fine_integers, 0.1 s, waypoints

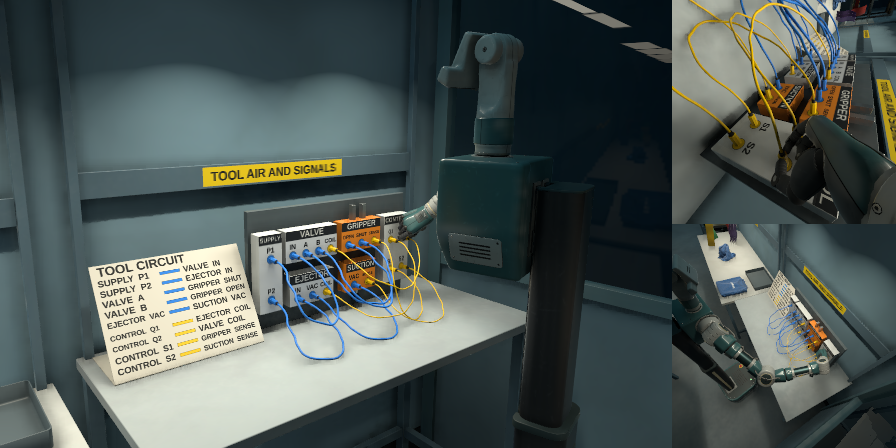R 566 -594 217, 67 -31 -68, 28 95 -16, 3, tips 20 33 106, 18 58 108, 7 46 63, -10 43 56, -22 42 50. Base. Camera -340 1050 661, 58 -79 -21, -81 -59 1
56607,-59439,21721,2551,23234,-3345,341,1971,3320,10641,1840,5760,10761,662,4562,6255,-1014,4323,5587,-2216,4228,5044,0,0,0

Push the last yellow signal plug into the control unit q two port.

56009,-59520,21606,2631,23174,-3387,0,2019,5341,9459,2321,3761,9306,664,4560,6263,-980,4217,5585,-2175,4227,5043,65,-31,25
